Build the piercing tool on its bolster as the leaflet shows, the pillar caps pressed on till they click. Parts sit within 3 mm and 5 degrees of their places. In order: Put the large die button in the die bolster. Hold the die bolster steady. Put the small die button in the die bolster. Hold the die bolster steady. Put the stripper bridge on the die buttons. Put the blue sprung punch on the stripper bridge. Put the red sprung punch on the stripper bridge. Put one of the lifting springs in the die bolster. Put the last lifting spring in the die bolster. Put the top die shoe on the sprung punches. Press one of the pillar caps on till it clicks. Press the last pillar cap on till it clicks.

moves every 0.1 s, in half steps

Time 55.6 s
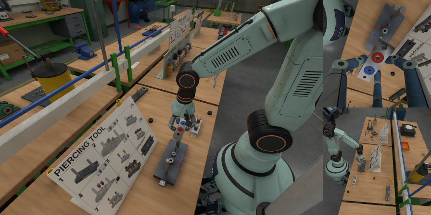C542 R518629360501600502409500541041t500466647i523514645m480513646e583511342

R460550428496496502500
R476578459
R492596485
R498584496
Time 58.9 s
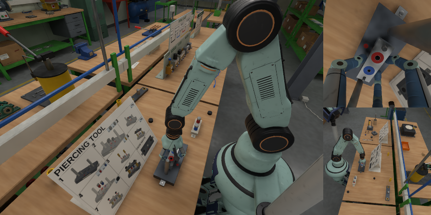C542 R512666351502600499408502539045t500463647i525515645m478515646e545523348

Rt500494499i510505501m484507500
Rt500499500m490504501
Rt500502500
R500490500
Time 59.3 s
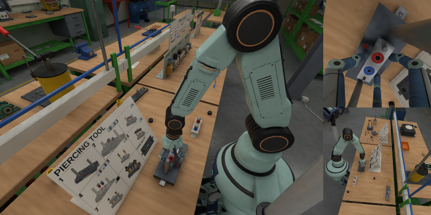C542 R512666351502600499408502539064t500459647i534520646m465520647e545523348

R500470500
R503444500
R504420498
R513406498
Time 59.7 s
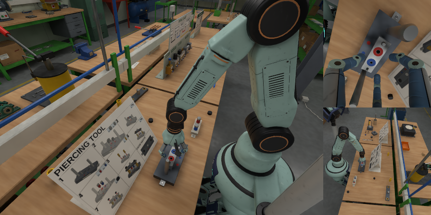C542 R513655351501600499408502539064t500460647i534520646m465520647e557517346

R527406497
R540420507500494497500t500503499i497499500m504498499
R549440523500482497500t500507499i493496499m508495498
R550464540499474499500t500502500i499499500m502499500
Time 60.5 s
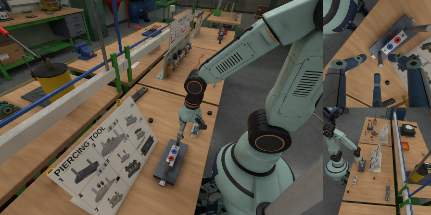C542 R529635364501600498401501510058t500463647i532519647m468518647e585511341

R538500556501466499500t500506498i492495498m508495498
R538500556501466499500t500502500i498499500m502499500
R538502556501466499500t500504499i496498499m504498499
R536502555501466499500t500500501i500500501m500500501
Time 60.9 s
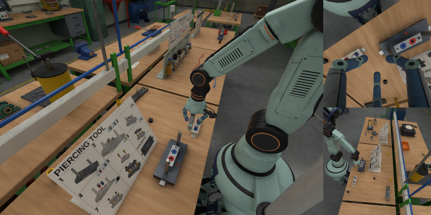C542 R537635376501600498401501485048t500467646i527516646m473516646e585511341

R536500555500466500500t500503499i495497499m505497499
R538500556500466500500t500500501i500500501m500500501
R538502556501466499500t500504499i496497499m505497499
R536512555501466499500t500500501i500500501m500500501
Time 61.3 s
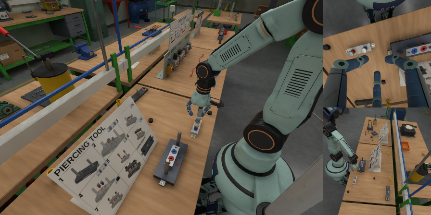C542 R545635387501600497408500460042t500470646i525514646m476514646e583511342

R536530555500466500500t500500501i501501501m498501501
R532554548500472500500i502501501
R523578534501480499500m498501500
R512582519501488499500
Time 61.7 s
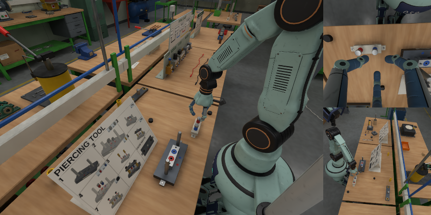C542 R551646397501600496418499442044t500469647i526515647m474515647e575513354

R505566507
R503542500
R501520499
hold
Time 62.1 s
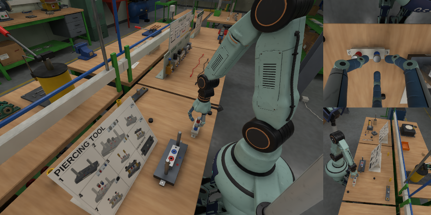C542 R552656398502600497420499441044t500470647i526515647m474515646e569516364

hold
hold
R500516500t500501500m501500500
R500534500m500500501
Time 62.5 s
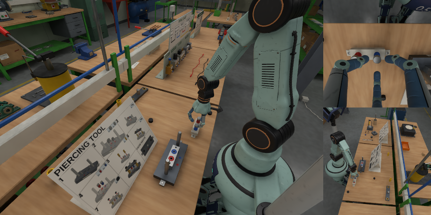C542 R552659398502600497419499441044t500470647i526515647m474515646e568517365

R500538500t500504499i495497499m504497499
R500534500t500502500i498499500m502499500
R500522500t500504499i496498499m504498499
Rt500500501i501501500m500500501
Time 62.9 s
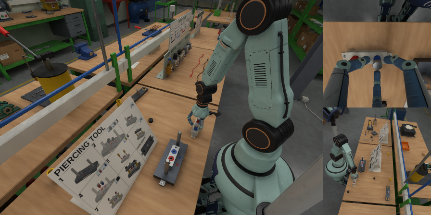C542 R552665398502600497420499441036t500474646i522513646m477513646e564521372

R500500500t500499500
Rm499501500
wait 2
Rt500505500i497498500m504497500
Rm504498500
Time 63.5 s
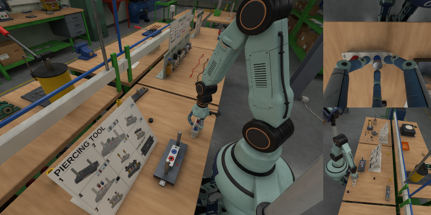C542 R552665398502600497419499441035t500475646i523513646m478513647e564521372

Rt500505500i497498500m504498500
Rt500505500i497498500m504498500
Rt500505500i497498500m504498500
Rt500505500i496498500m504497500
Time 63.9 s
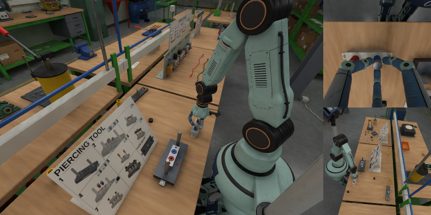C542 R552665398502600497419499441025t500481646i519511646m483510647e564521372

Rt500505500i496498500m504497500
Rt500505500i496498500m504497500
Rt500499500i496498500m500500499
Rt500504498i495497498m506496497
Rt500510495i489494494m513493493
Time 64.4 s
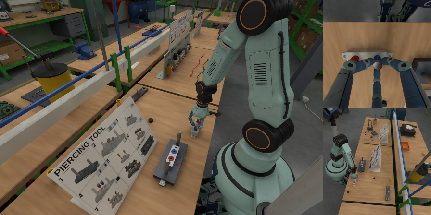C542 R552665398502600497419499441020t500483647i516509647m484509647e564521372

Ri490494494
hold
Rm511493494
hold
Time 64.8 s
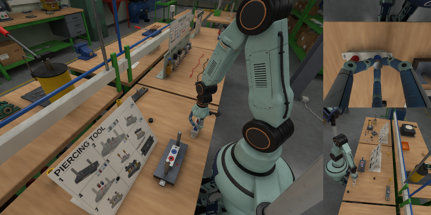C542 R552665398502600497419499441018t500484646i516509646m485509646e564521372

hold
R500480500
R500456500
R501430499
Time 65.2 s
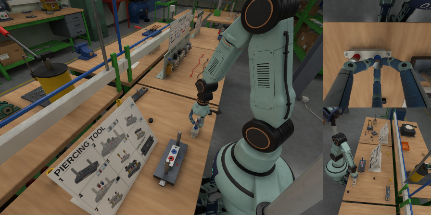C542 R552660398501600497420499441018t500484646i516509646m485509646e567518367

R501410499i489494494m512493494
R500402500t500511495i487493493m513492493
R499402499t500512494i486492492m515491492
R491406489i485491492m516491491
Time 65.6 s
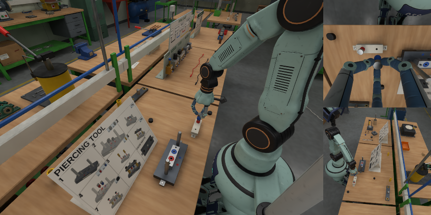C542 R552640398501600497420499441018t500485646i516509646m485508646e579512349

R481414477t500512494
R461446453
R443478432
R436496422
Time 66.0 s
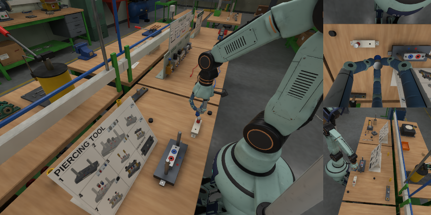C542 R544627388502600498420500441018t500485646i516509646m485509646e587510337

R434500421
R436500422
R434500421
R436502419
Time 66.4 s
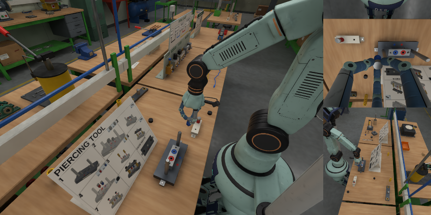C542 R530627371503600498420501441018t500485646i516509646m485509646e589510339

R436506419
R442524430
R454550444
R470576467
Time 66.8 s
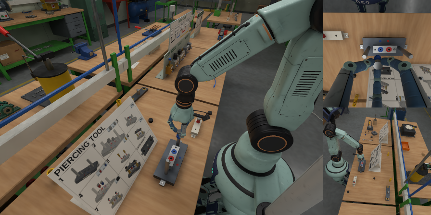C542 R519632356503600498420501441018t500485646i516509646m485509646e580511343

R490588488
R499576499
R500552500
R501528499m515490492
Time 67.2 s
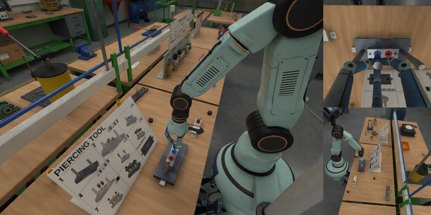C542 R517648355502600497420500441018t500485646i516509646m485509646e565514346

R500512500
Rt500510495i487493493m512492493
Rt500508496i490495495m510493495
hold
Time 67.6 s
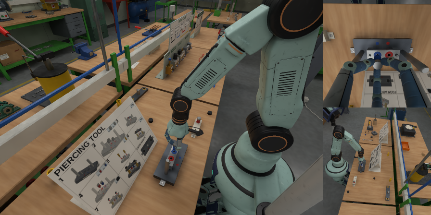C542 R517649355502600497420500441018t500484646i516509646m485508646e564515347

Ri490494495
Rt500509496
R500506500501500501500
R499512499503500503500
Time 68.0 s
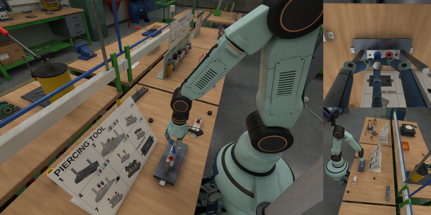C542 R517650355501600498420500441018t500484646i516509646m485508647e564515347

R499514499
R499514499
R500514500
R500514500
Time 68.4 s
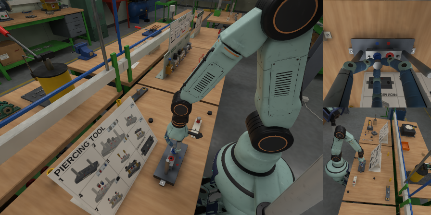C542 R517653355501600499420500441018t500484646i516509646m485508647e561516347

R500512500
R500510500t500510495i489493494m512493493
R501508501t500511495i487492493m514492492
R501508501t500513494i486491492m516491491
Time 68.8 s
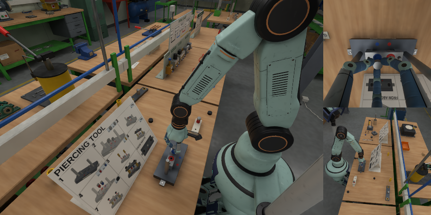C542 R517655355501600499420500441018t500484646i516509646m485508646e558517348

R500506500m515491491
Ri485492492
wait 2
Rt500506497i492496496m508495496
Rt500499500i500499500m501500500
Rt500498500i502501500m498501500
Rt500496500i503502500m497502500
Rt500494500i505503500m495503500
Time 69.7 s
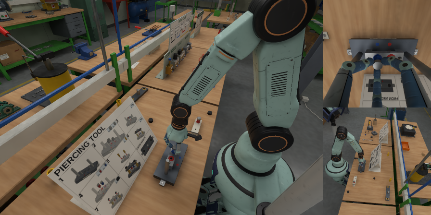C542 R517656355501600499420500441023t500482646i518510646m483510646e558517348

Rt500494500
Ri501501500
Rt500499500
R500488500
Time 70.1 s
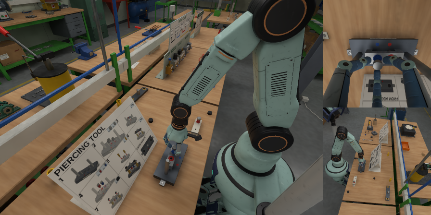C542 R517656355501600499420500441032t500476646i521512646m480512647e557517348

R500466500
R506442505
R515420516i500500501
R531420534t500499500i501501501m499501500
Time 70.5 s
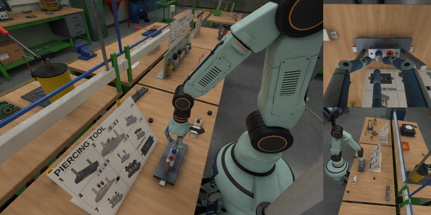C542 R518644356500600499420500441032t500476646i521512646m479512647e570513345

R549438556
R561462570t500498500i502501500m498501500
R567484578501500499500
R570496581t500498500i502501500m498501500
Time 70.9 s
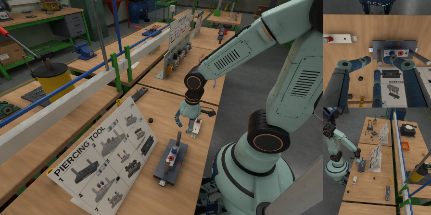C542 R530635370500600498420498441035t500474646i522513647m478513647e584511341

R571500582504500498500
R573502583t500498500i502501500m498501500
R573502581
R570500581t500498500i502501500m498501500
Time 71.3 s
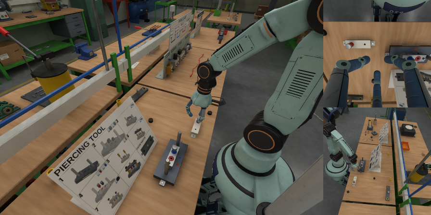C542 R546635388499600498420498440040t500472646i524514647m476514647e584511340

R571500582
R563512582t500498500
R547530584
R524556571
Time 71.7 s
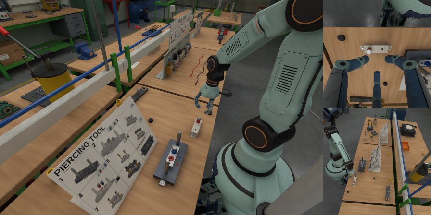C542 R558637405499600498420498441043t500470646i525515647m475515647e579512350

R502580551
R493584529504500498500
R496570510
R500544500
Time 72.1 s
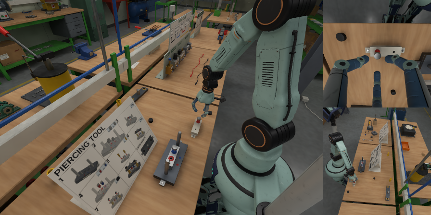C542 R558653413500600499420500441043t500470646i526515647m474515647e572517368

R500520500
hold
R500502500
hold
hold
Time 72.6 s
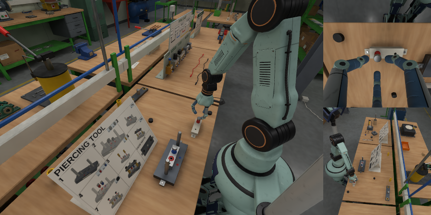C542 R558656413500600500420500441043t500470646i526515647m474515647e571518370

R499520501t500501500
R497538500t500500501i499499500
R497542500t500504499i494497498m505497498
R500536500t500501500i499499500m501500500
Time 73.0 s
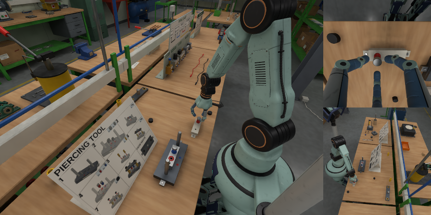C542 R558662413500600500420500441041t500471647i524514646m475514646e568521376

R500524500t500506498i493496498m507496498
Rt500500501i501501501m499500501
Rt500499501
Rt500498501
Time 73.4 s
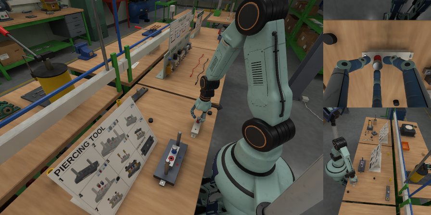C542 R558665413500600500420500441036t500473647i522513647m477513646e567523379

Ri502501500
hold
Rt500506500i495497500m504498500
Ri496497500
Rt500506500i495497500m505498500
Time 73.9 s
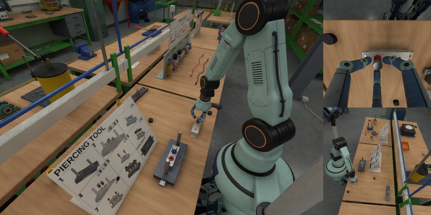C542 R558665413500600500420500441030t500478647i520511647m479512647e567523379

Rt500506500i495497500m505498500
Rt500506500i495498500m504497500
Rt500506500i495497500m504497500
Rt500501500i499500500m505497500
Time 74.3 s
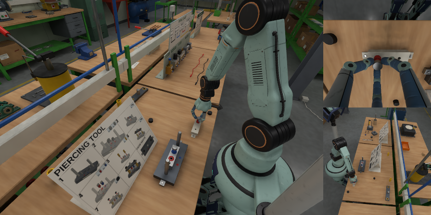C542 R558665413500600500420500441021t500483648i516510648m483509647e567523379

Rt500503498i496497498m503498498
Rt500509496i490494495m509495495
Rt500511495i486492493m512494494
Ri487492493m511494494
hold
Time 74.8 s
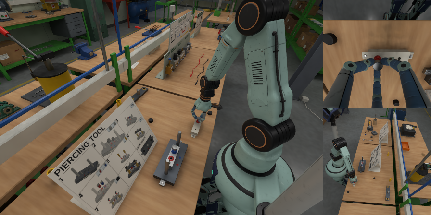C542 R558665413500600500420500441018t500484647i516509647m485509646e567523379

hold
R500480500
R500456500
R500428497
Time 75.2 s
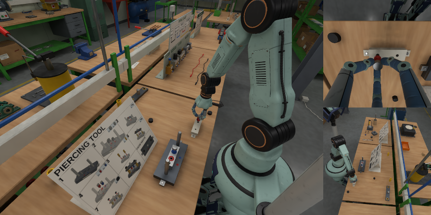C542 R558659413500600500420500441018t500484647i516509647m485509646e569520375

R501410496t500510495i487492493m511493494
R504402490t500512495i485491492m513492493
R506402481t500513494i483490491m515492492
R507408466i483489490m515491492
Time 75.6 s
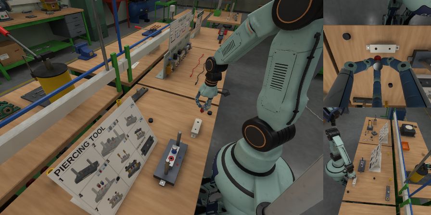C542 R559638410500600501420500441018t500485647i515509647m485509646e577513355

R501420449
R479448432
R457474420
R447492416
